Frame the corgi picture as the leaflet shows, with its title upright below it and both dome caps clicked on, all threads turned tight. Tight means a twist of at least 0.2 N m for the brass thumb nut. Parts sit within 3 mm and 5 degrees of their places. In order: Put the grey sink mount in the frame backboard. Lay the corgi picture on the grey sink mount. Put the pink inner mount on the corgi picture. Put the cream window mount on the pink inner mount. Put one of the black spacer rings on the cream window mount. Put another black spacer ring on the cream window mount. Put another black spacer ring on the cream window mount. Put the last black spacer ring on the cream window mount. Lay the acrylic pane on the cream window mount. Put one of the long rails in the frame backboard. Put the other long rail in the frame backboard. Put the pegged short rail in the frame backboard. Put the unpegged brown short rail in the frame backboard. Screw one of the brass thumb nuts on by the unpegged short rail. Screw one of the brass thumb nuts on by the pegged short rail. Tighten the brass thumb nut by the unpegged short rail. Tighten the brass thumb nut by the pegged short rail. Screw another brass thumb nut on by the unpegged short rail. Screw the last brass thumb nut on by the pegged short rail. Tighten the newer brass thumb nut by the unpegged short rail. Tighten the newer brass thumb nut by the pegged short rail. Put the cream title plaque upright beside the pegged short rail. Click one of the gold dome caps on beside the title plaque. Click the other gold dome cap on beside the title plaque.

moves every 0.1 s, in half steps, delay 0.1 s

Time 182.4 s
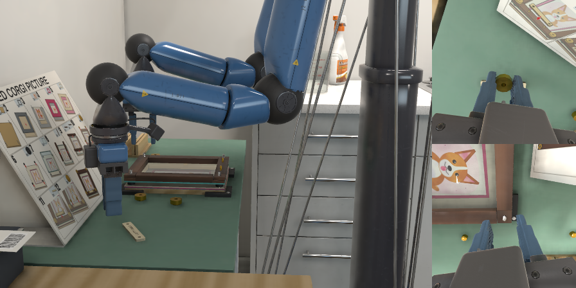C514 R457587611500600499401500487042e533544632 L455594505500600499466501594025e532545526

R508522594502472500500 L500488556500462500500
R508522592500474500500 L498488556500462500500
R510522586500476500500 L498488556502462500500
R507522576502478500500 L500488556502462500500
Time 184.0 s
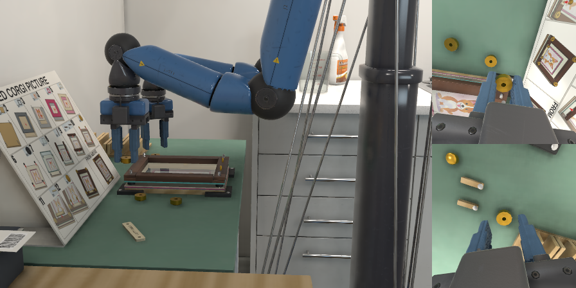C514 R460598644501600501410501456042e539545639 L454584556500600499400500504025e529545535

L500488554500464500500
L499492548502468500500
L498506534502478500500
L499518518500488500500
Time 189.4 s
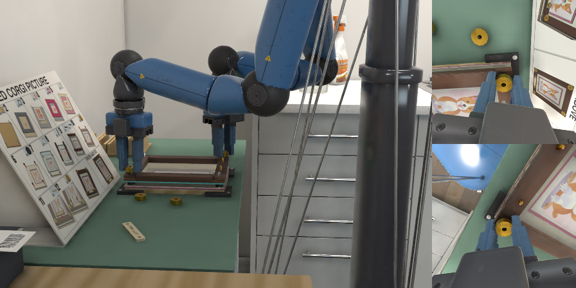C514 R507594606501600500416501446024e573544651 L454594571500600500409500542025e527544539

R500500500500602500500 L502500500500602500500
R500500500500602500500 L502500500500602500500
R500500500500602500500 L502500500500602498500
R500500500500602500500 L502500500500602498500
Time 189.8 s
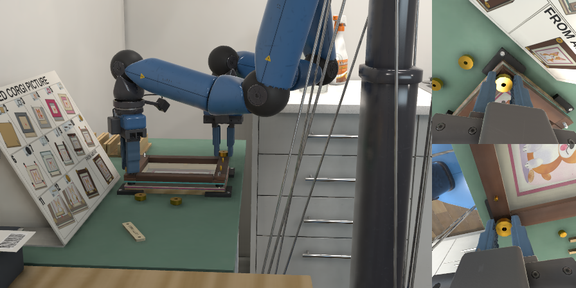C514 R507594606500600499402501522023e573544651 L454594571500600500465500594025e527544539

R500500500500602500500 L502500500500602500500
R500500500500602500500 L502500500500602500500
R500500500500602500500 L502500500498602500500
R500500500500602500500 L502500500498602500500
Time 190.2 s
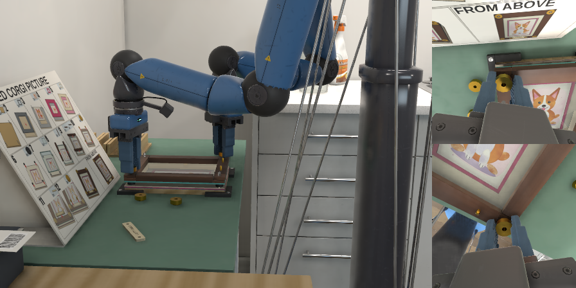C514 R507594606500600499446501584023e573544651 L454594571500600500541500591025e527544539

R500500500500600500500 L500500500500602498500
R500500500500600500500 L500500500498602498500
R500500500500602500500 L500502500500602500500
R500500500500602500500 L500502500500602500500
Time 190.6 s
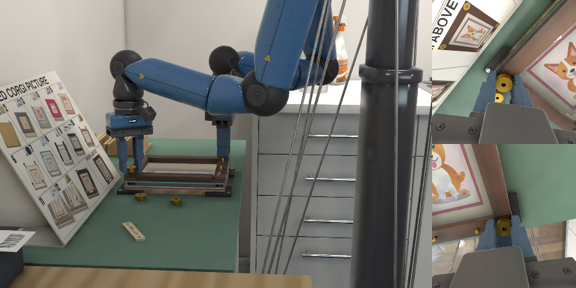C514 R507594606500600499521501598023e573544651 L454594571500600500594500535025e527544539

R500500500500602500500 L500502500500602500500
R500500500500602500500 L500502500500602500500
R500500500500602500500 L500502500500602500500
R500500500500602500500 L500502500500602500500
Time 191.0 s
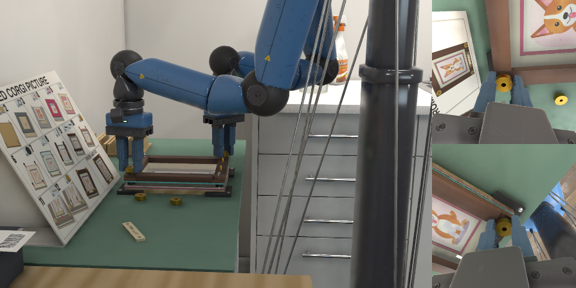C514 R507594606499600500584501555023e573544651 L454594571500600500591500459025e527544539

R500500500500602500500 L500502500500602500500
R500500500500602500500 L500502500500602500500
R500500500500602500500 L500502500500602500500
R500502500500594500510 L500502500500594500510
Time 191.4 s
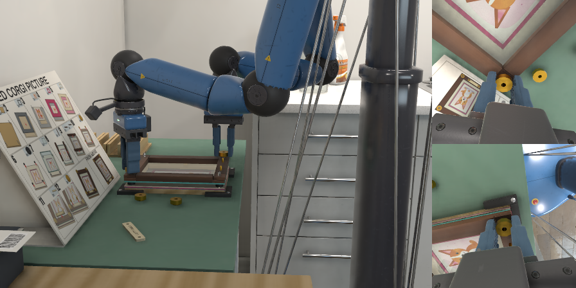C514 R507594606499600500598501479023e573544651 L454594571500600500535500406025e527544539

R500502500500558500500 L500502500500558500508
R500502500500512500500 L500502500500512500500
R500500500500458500500 L500500500500458500500
R500500500500414500500 L500498500500414500500
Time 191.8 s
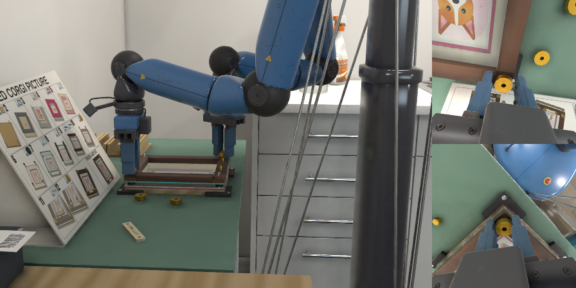C514 R507594606500600500580501440032e573544651 L454594571499600500492500400035e527544539

R500500500500398500500 L500498500500398500500
R500500500500396500500 L500500500500396500500
R500498500500394500500 L500500500500394500500
R500498500500394500500 L498498500500394500500
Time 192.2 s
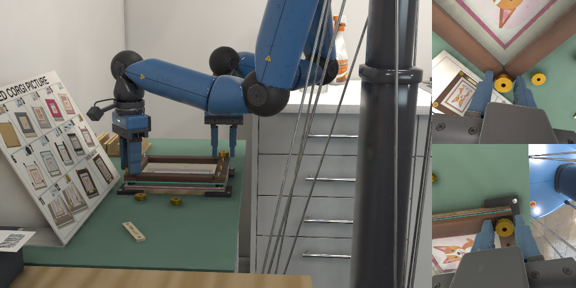C514 R507594606499600500600501508033e573544651 L454594571500600500560500420033e527544539

R500500500500396500500 L500498500500396500500
R500500500500396500500 L500500500500396500500
R502500500500396498500 L500500500500396500500
R502500498500396498500 L500500500500396500500
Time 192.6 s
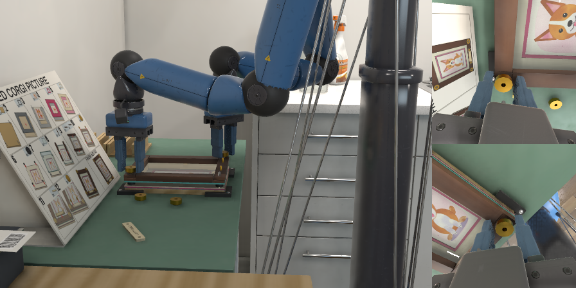C514 R507594606499600500563501577033e574544651 L454594571500600500599500488033e527544539

R500498498500396500500 L500500500500396500500
R500498500500394500500 L500498500500394500500
R500500500500394500500 L500498500500394500500
R500500500500396500500 L500500500500396500500
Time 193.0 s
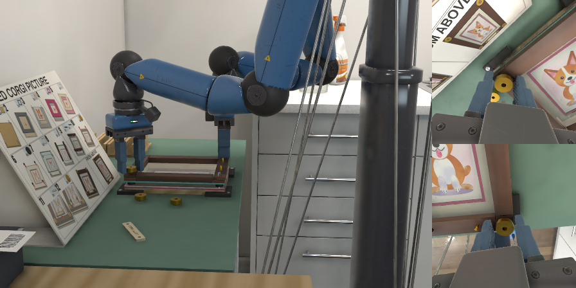C514 R507594606500600499488501599033e573544651 L454594571500600500577500564033e527544539

R500500500500396500500 L500500500500396500500
R500500500500396500500 L500498500500396500500
R500498500500396500500 L500498500500396500500
R500498500500394500500 L500500500500394500500
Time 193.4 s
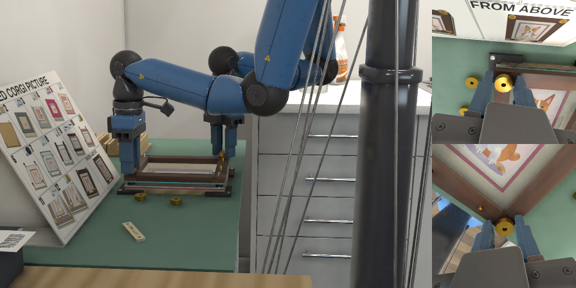C514 R507594606500600500420501560033e573544651 L454594571500600500508500600033e527544539

R500500500500394500500 L500500500500394500500
R500500500500396500500 L500500500500396500500
R500500500500396500500 L502500500500396500500
R500500500500396500500 L502498500500396500500
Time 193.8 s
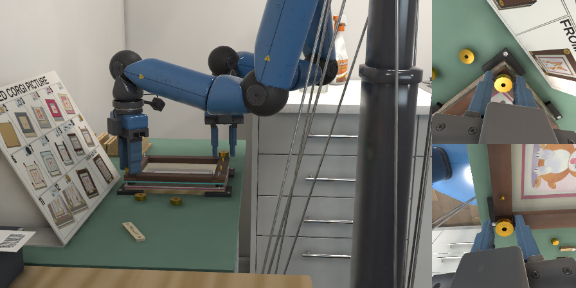C514 R507594606501600500401501484033e573544651 L454594571500600500433500575033e527544539

R500498500500396500500 L500498500500396502500
R500498500500394500500 L500500500500394502500
R500500500500394500500 L500500500500394500500
R500500500500396500500 L500500500500396500500
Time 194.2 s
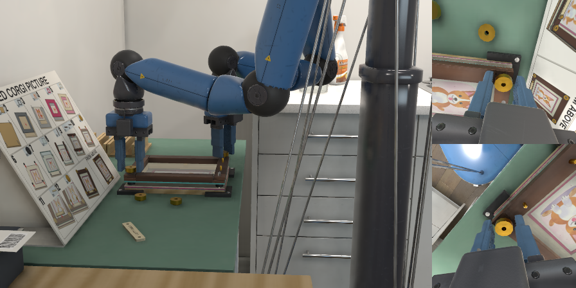C514 R507594606500600501443501418033e573544651 L454594571500600500400500503033e527544539

R500500502500396500500 L500500500500396500500
R500500502500402500480 L500500500500402500480
R500498500500440500500 L500498500500440500500
R500498500500478500500 L500498500500480500500
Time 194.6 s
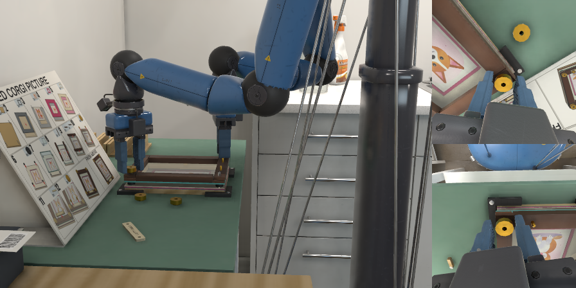C514 R507594606500600501518501402033e573544651 L454594571500600500427500432033e527544539

L500500500500496500500
hold
L500500500
hold
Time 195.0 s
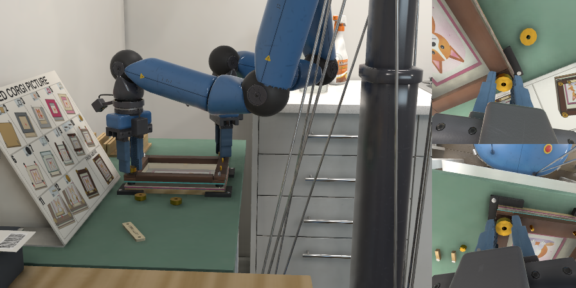C514 R507594606500600501528501404024e573544651 L454594571500600500434500425025e527544539

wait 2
R502500500500546500500 L500500500500546500500
R502500500500590500500 L500500500500590500500
R500500498500604500500 L500500500500604500500
R500500500500606500500 L500500500500604500500
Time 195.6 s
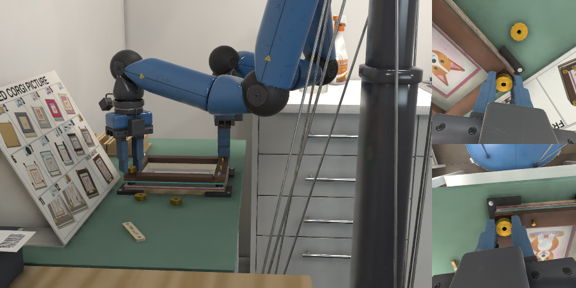C514 R507594606500600501494501400023e573544651 L454594571500600500413500452025e527544539

R500500500500604500500 L500500500500604500500
R500500500500604500500 L500500500500606500500
R500500500500604500500 L500500500500606500500
R500500500500606500500 L500500500500604500500
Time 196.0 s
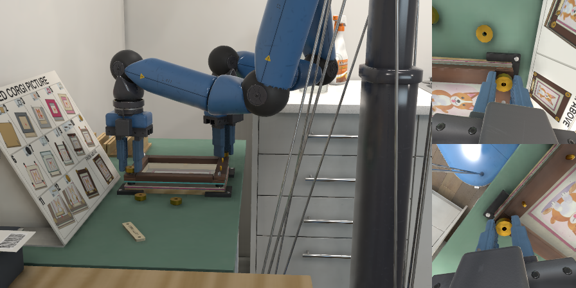C514 R507594606500600500424500435023e573544651 L454594571500600500405500530025e527544539

R500500500500606500500 L500500500500604500500
R500500500500606500500 L500500500500606500500
R500500500500604500500 L500500500500606500500
R502500500500604500500 L500500500500606500500
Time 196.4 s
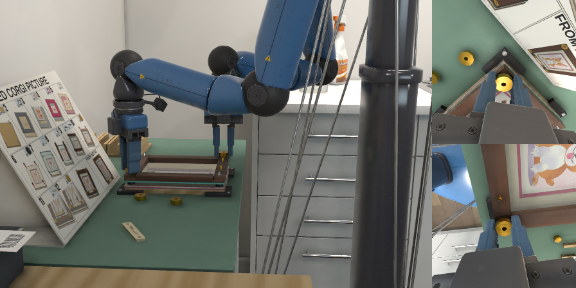C514 R507594606500600500401501511023e573544650 L454594571500600500455500589025e527544539

R502500500500606500500 L500500500500604500500
R502502500500606500500 L500500500500604500500
R502502500500604500500 L500500500500606500500
R502502500500604500500 L500500500500606500500
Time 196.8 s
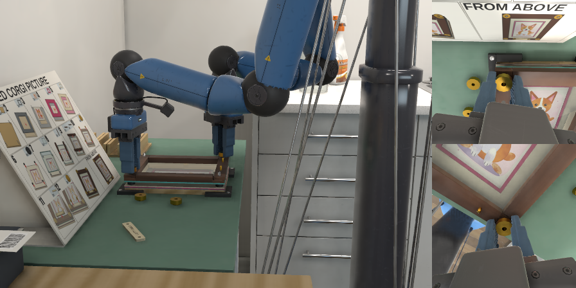C514 R507594606500600499439501579023e573544651 L454594571500600500534500594025e527544539

R502502500500606500500 L500500500500604500500
R502502500500606500500 L500500500500604500500
R502502500500604500500 L500500500500606500500
R502502500500604500500 L500500500498606500500
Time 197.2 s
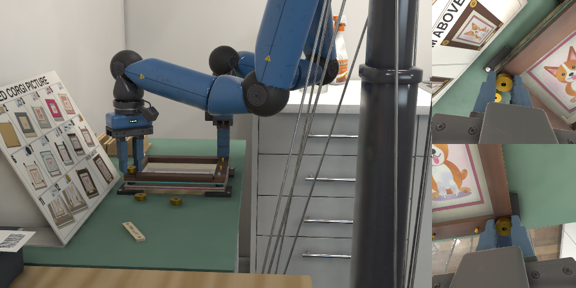C514 R507594606499600499515501599023e573544651 L454594571500600500591500541025e527544539

R502502500500604500500 L500500500498604500500
R502502498500604500500 L500500500500604500500
R502502498500606500500 L500500500500606500500
R500502498500606500500 L500500500500606500500
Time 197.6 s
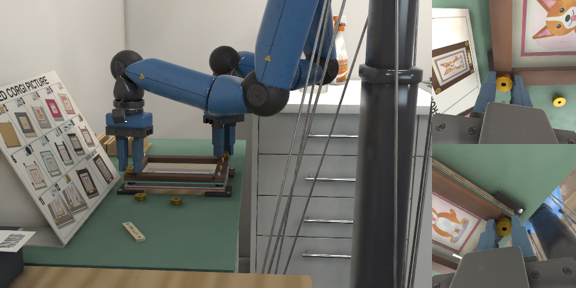C514 R507594606499600500582501558023e573544651 L454594571500600500593500462025e527544539

R500502500500604500500 L500500500500604498500
R500502500500604500500 L500502500500604498500
R500502500500606500500 L500502500500606500500
R500502500500598500510 L500502500500598500510
